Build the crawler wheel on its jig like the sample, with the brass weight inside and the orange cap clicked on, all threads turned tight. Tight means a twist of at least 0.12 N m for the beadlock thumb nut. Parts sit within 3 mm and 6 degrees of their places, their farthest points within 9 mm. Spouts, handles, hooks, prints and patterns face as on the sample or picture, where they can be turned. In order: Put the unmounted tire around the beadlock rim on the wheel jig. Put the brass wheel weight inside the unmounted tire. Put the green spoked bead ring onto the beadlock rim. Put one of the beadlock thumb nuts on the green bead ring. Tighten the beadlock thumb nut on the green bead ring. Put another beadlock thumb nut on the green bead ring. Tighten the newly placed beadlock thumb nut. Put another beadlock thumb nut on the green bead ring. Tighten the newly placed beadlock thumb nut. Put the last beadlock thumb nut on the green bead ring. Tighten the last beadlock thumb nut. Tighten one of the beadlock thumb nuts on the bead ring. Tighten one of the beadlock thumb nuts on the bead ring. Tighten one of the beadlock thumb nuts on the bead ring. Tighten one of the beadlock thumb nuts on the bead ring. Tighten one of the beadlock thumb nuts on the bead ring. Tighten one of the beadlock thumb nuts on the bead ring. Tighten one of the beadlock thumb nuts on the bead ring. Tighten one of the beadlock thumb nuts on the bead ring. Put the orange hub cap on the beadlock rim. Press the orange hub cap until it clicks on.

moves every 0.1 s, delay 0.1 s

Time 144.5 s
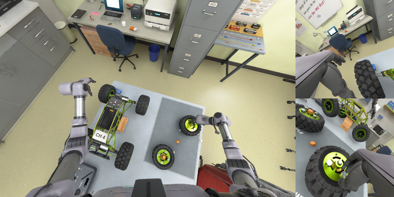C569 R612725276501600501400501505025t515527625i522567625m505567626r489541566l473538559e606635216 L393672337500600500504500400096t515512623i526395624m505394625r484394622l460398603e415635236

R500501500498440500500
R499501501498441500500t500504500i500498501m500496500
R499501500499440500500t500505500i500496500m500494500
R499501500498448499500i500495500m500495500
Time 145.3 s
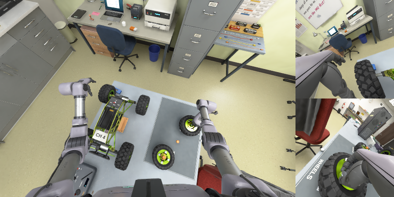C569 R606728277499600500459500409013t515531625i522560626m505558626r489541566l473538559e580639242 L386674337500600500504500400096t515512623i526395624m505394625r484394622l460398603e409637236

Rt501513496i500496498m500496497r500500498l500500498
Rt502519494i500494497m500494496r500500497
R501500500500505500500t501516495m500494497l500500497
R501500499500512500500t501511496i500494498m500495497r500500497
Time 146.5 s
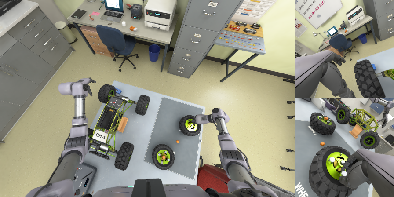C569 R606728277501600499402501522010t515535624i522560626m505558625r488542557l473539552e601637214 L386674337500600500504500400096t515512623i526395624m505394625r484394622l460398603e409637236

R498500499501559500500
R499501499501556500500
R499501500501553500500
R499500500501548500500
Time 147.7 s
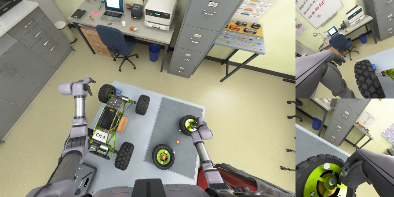C569 R605728277499600499562501578009t515534624i522560625m505558625r488542556l472539551e578646185 L386674337500600500504500400096t515512623i526395624m505394625r484394622l460398603e409637236

R500500502500556499500
R500500502500559499500
R501500502500559499500t503516494r500501500l500501499
R501500502499559499500
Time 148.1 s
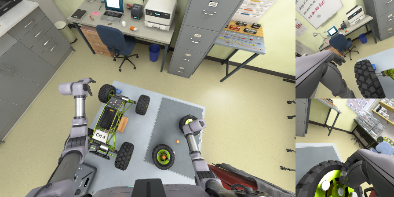C569 R606728277499600501600501509010t515534624i522559625m505558625r488543555l472540551e567650199 L386674337500600500504500400096t515512623i526395624m505394625r484394622l460398603e409637236

R501500501499558499500
R501500501499559499500
R501500501499559500500
R501500501499560500500
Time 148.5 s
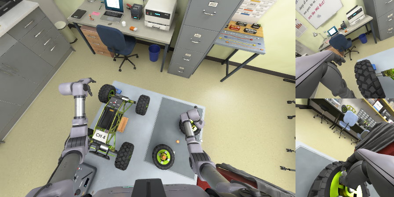C569 R606728277500600501574501433009t515534624i522559625m505558625r488543555l472540550e566649221 L386674337500600500504500400096t515512623i526395624m505394625r484394622l460398603e409637236

R501500501499556500500t502512497i500495499m500495498
R501499500499544500500t501503499i500499499m500498499
R501499500499527500500t500499500i500501500m500501500
R501499500500505500500
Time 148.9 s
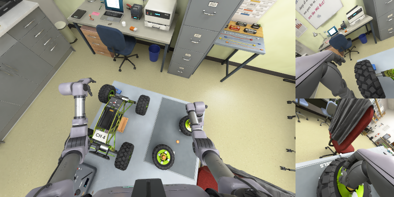C569 R606728277500600500523500403012t515532624i522560625m505559625r488543555l472540550e571644235 L386674337500600500504500400096t515512623i526395624m505394625r484394622l460398603e409637236

R501499501500485501500
R500499500500463501500
R500498501500449500500t500498500i500502500m500502500
R499498500500442499500t500494500i501506500m500507499r500499502l500499502
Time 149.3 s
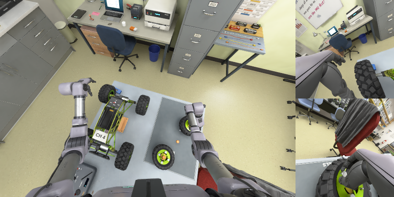C569 R606728277499600500561500421014t515532624i522561625m505560626r488543555l472540550e567648226 L386674337500600500504500400096t515512623i526395624m505394625r484394622l460398603e409637236

R500498501501442500500t500493500i501507500m500509499r500498506l501498505
R500499500501442500500t500496500i500504500r500497506l501498506
R499499499501440500500t500499500m500502500r500498507l500498505
R499499499501440500500t500501500r500499505l500499504
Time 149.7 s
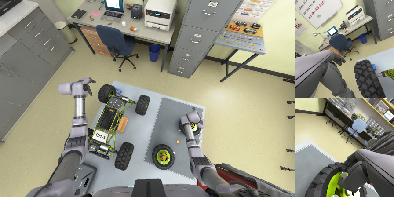C569 R606727278500600499600500491027t515526624i522567625m505569625r489540562l473538556e566651204 L386674337500600500504500400096t515512623i526395624m505394625r484394622l460398603e409637236

R500499500501441500500l500500503
R500499500501440500500r500500502
R499500499501441500500
R499500499501446501500
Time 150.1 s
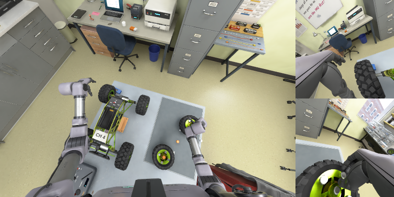C569 R605726278501600499574500567025t515527624i522567625m505568625r489540566l473538559e575647187 L386674337500600500504500400096t515512623i526395624m505394625r484394622l460398603e409637236

R500500499501449501500
R501500499501453501500
R501500500500457501500
R501500500500459502500
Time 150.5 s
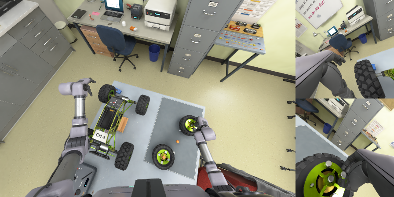C569 R605727277501600499516500599025t515527624i522567625m505568625r489540566l473538559e587641183 L386674337500600500504500400096t515512623i526395624m505394625r484394622l460398603e409637236

R501500500500459502500
R501500499500459501500
R500499500499457501500
R500499501499453502500
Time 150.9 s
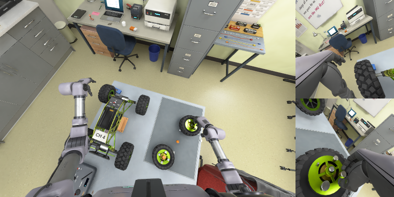C569 R612725276502600500459501591025t515527624i522567625m505568625r489540566l473538559e607634188 L393672337500600500504500400096t515512623i526395624m505394625r484394622l460398603e415635236

R500498501499449502500
R500498501500446502500
R500499501499442502500
R500500501499441502500
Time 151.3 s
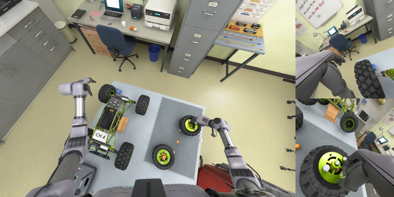C569 R612725276502600501408502539025t515527624i522567625m505568625r489540566l473538559e610634206 L393672337500600500504500400096t515512623i526395624m505394625r484394622l460398603e415635236

R499500502498441502500
R499500501498442501500
R499500501498440501500
R499501501498440500500t499503500i500497500m500497500
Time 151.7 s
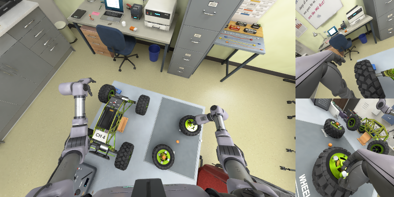C569 R606727277500600501409501458022t516529624i522567625m505567625r489540566l473538559e593638231 L386674337500600500504500400096t515512623i526395624m505394625r484394622l460398603e409637236

R499501502498441500500i500496501m500497501
R498502499498453500500t499502501i500496500m500498501
R498501499499468499500t500502501i500495500m500503501
R499500499499483499500t500504500i499494499
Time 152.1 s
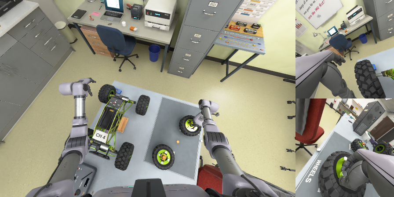C569 R606728277499600501455500411016t515532625i522562625m505563625r489540566l473538559e581638242 L386674337500600500504500400096t515512623i526395624m505394625r484394622l460398603e409637236

R499500500499493499500t500505500
Rt500503499i500499500m500499500
R499501500500500500500t501509497i500497499m500495499r500500498l500500499
R499501500500501500500t501515494i499493497m500491497r500500497l500500497
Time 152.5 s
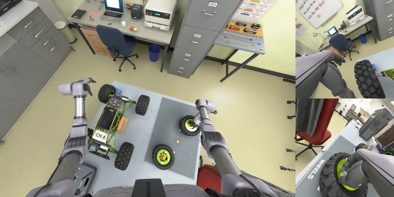C569 R612726277500600500460500408014t515533625i522561626m505564625r489540566l473538559e586637242 L393672337500600500504500400096t515512623i526395624m505394625r484394622l460398603e415635236

R499500499500507500500t502523491i499489496m500490496
R498500499500516500500t502524491i499488496r500500497
R498500499500532500500i499488496m500492497r500500497l500500498
R498500499500547500500l500500498
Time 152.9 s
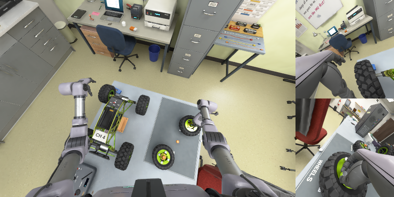C569 R612726277501600500441501419010t515535624i522559625m505561624r489540562l473538556e589636241 L393672337500600500504500400096t515512623i526395624m505394625r484394622l460398603e415635236

R498500498500558501500r500500497l500500498
R497501499501559501500t503521492i499490496m500493497l500501498
R497501500501559501500t504523491i499489496m500491496r500501497l500501498
R497500500501560501500l500501498
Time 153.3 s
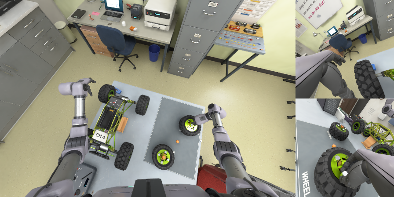C569 R612726276501600499401501488009t514535624i522559625m505561624r489540558l473539553e603636223 L393672337500600500504500400096t515512623i526395624m505394625r484394622l460398603e415635236

R498500501501560501500r500501498l500501498
R498500501501560500500r500501499
R498500501501557500500
R499501501501556500500
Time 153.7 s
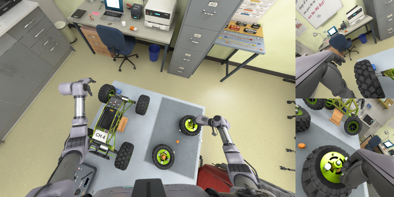C569 R611726276501600498424502565009t515535624i522559625m505561624r488542557l472540551e610633199 L393672337500600500504500400096t515512623i526395624m505394625r484394622l460398603e415635236

R499501501501551500500r500501499l500501499
R500500501502545499500
R500500501501543499500
R501501501501541499500
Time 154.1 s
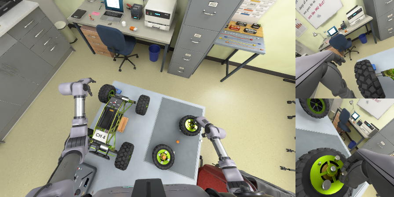C569 R605728277499600499473501596009t515536624i522559625m505561624r488543556l472540551e599637189 L386674337500600500504500400096t515512623i526395624m505394625r484394622l460398603e409637236

R501500501501540498500
R500500501501540498500
R501500501500534498500
R501500501500527499500t502520492i499490496m500492496
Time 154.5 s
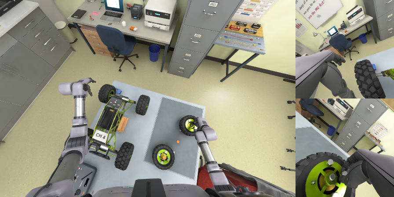C569 R605728277500600500533501594009t515536624i522559625m505561624r488543556l472540551e583643183 L386674337500600500504500400096t515512623i526395624m505394625r484394622l460398603e409637236

R501500501500516499500m500492497
Rt501515495i499493498m500494498
Rt502516494i499492497
R501500500500500500500t502519493i499491497m500492497
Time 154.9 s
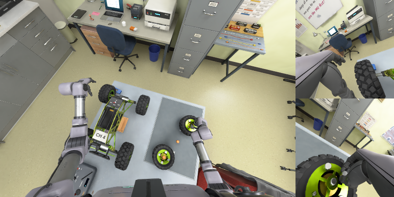C569 R605728277500600500546500589010t515535624i522559625m505561624r488543556l472540551e580644184 L386674337500600500504500400096t515512623i526395624m505394625r484394622l460398603e409637236

Rt502521491i499489496m500491496
R501500500500501500500t503523491
R502500500500507500500
R502500500500515500500t503522491
R502500500500522500500
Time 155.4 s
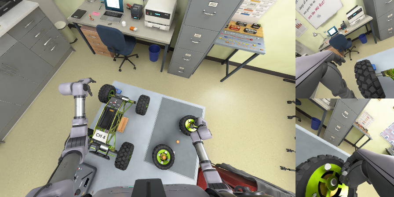C569 R605728277500600500555500584009t515536624i522559625m505561624r488543556l472540551e579645184 L386674337500600500504500400096t515512623i526395624m505394625r484394622l460398603e409637236

R502500500500526500500
R502500500500526500500
R502500499500524500500
R502500499500515499500
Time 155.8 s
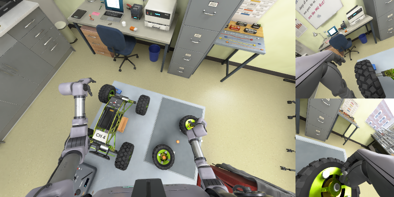C569 R605728277499600501580500560009t515536624i522559625m505561624r488543556l472540551e573648188 L386674337500600500504500400096t515512623i526395624m505394625r484394622l460398603e409637236

hold
R501500499499501500500
hold
hold
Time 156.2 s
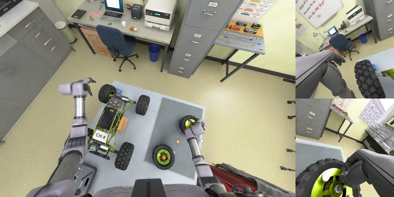C569 R605728277500600500584500555009t515536624i522559625m505561624r488543556l472540551e572648189 L386674337500600500504500400096t515512623i526395624m505394625r484394622l460398603e409637236

hold
R502500499500508500500
R501500499500517500500
R501500500500524500500
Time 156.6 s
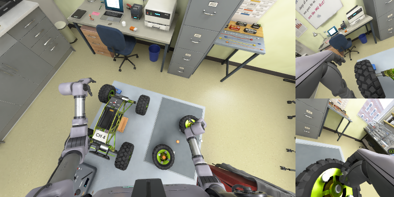C569 R605728277500600500589500545009t515536624i522559625m505561624r488543556l472540551e570649191 L386674337500600500504500400096t515512623i526395624m505394625r484394622l460398603e409637236

R501500500499527500500t501518493i499491497m500492496
R501500500499526500500t501514495i500493497m500494497
R501500499500521500500
R501500499500513500500m500493497
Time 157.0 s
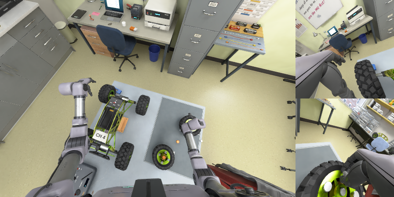C569 R605728277500600500599500512010t514535624i522559625m505562624r488543556l472540551e567650199 L386674337500600500504500400096t515512623i526395624m505394625r484394622l460398603e409637236

Rt503515495i500493498
Rt504518494i499492498m500492497
Rt504520492i499491497m500491496
R500500499500501500500t504522491i499490496m500490495
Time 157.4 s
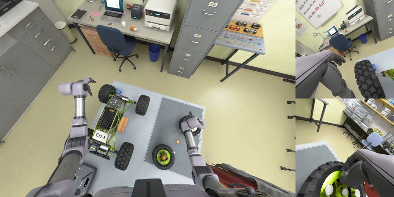C569 R605728277500600500600500507010t514535624i522559625m505562624r488543556l472540551e566651200 L386674337500600500504500400096t515512623i526395624m505394625r484394622l460398603e409637236

R500500498500508500500
R500500498499516500500
R500500498499523500500t505522491
R500500498499527500500
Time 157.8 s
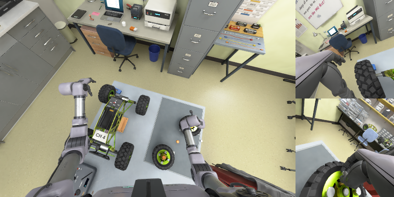C569 R605728277500600500599500488009t514536624i522559625m505562624r488543556l472540551e565651205 L386674337500600500504500400096t515512623i526395624m505394625r484394622l460398603e409637236

R500500498500526500500
R500500498499522500500
R500500497499513500500
hold
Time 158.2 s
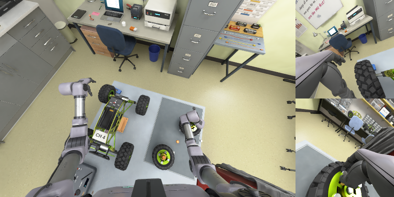C569 R606728277500600500592500460009t515536624i522559625m505562624r488543556l472540551e565651212 L386674337500600500504500400096t515512623i526395624m505394625r484394622l460398603e409637236

hold
R499500498500507500500
R499500498500514500500
R499500498499517501500
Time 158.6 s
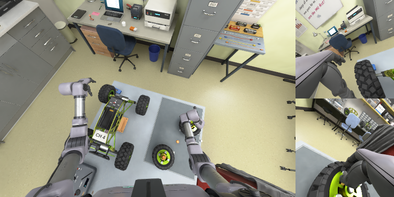C569 R606728277501600501587500450009t515536624i522559625m505562624r488543556l472540551e565650216 L386674337500600500504500400096t515512623i526395624m505394625r484394622l460398603e409637236

R499500497499517501500
R499500497500517501500
R499500497500516500500
R499500497499511500500
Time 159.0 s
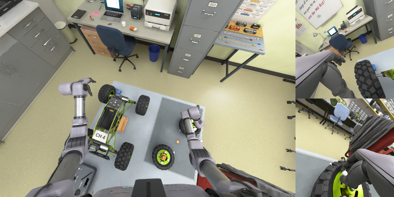C569 R606728277501600501573500431009t514536624i522559625m505562624r488543556l472540551e566649221 L386674337500600500504500400096t515512623i526395624m505394625r484394622l460398603e409637236

hold
hold
R499500497500493501500t505516494i499492497m500491496
R499500497500488501500t502506498i500497499m500497499
